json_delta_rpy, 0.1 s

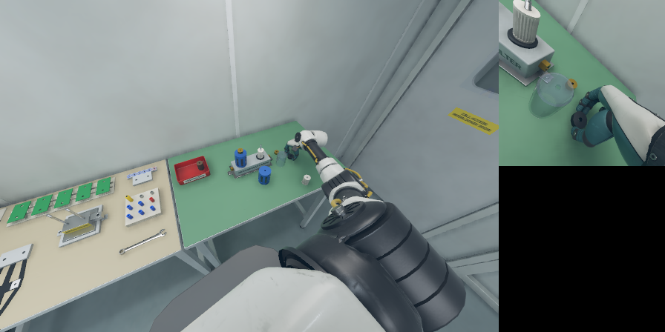R 459 -604 15, 0 0 -100, 100 -8 0, 31, tips 15 23 124, 24 68 125, 6 71 125, -10 40 66, -21 39 60. Base. Head -34 50. Camera 55 -50 701, 53 -36 -77, -56 -83 0

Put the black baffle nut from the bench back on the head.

{"arm": {"grip": 0.14, "index": {"index_x": 0.0, "index_y": -1.2, "index_z": 0.1}}}
